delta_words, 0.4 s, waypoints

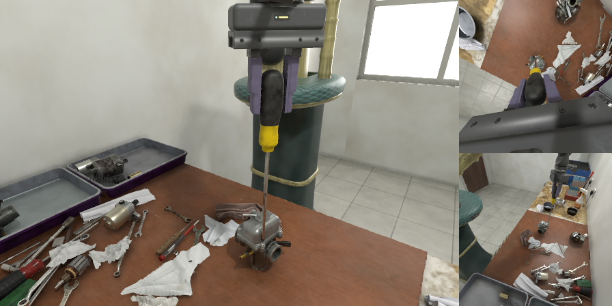R 55 94 373, -2 100 1, -99 -2 -15, 33. Camera 437, -1 41 91, 100 3 0

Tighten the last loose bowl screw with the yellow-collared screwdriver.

R left 2 away 1 cw 28 tipleft 1 close 10
